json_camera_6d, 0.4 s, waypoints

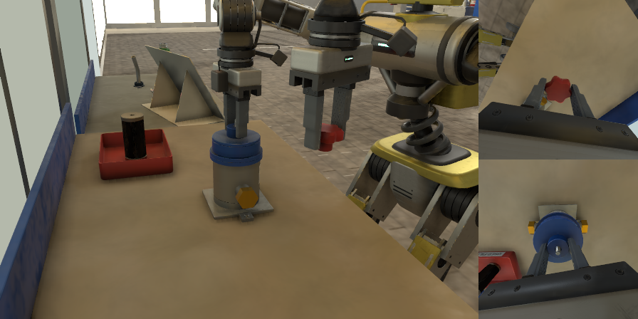R -7 -62 811, -1 93 38, 47 34 -82, 37. L 119 -33 570, -1 92 38, -75 25 -61, 45. Base. Camera 417, 1 -92 -38
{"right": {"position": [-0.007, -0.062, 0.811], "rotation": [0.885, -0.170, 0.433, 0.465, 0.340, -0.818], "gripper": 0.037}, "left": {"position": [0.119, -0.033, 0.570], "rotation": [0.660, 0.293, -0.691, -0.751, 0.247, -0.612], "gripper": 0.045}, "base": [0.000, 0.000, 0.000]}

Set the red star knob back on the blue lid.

{"right": {"position": [-0.007, -0.084, 0.803], "rotation": [0.885, -0.172, 0.433, 0.466, 0.340, -0.817], "gripper": 0.064}, "left": {"position": [0.117, -0.034, 0.571], "rotation": [0.660, 0.293, -0.691, -0.751, 0.247, -0.612], "gripper": 0.035}, "base": [0.000, 0.000, 0.000]}
